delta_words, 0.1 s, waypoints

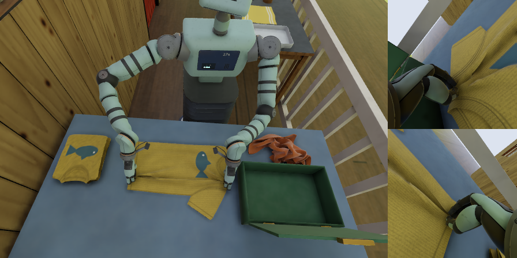R -231 886 289, 0 100 0, -4 0 -100, 3, tips 15 38 98, 17 52 103, 4 56 102. L 194 885 270, 0 100 0, 4 0 100, 3, tips 15 -38 98, 17 -51 102, 4 -56 102. Base. Camera 1697, 4 85 53, 100 -5 0

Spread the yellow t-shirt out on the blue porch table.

R down 2 away 4 tipaway 0 close 3t499497502i500497500m500496501 L down 2 away 4 close 2t499503503i500501501m500503500
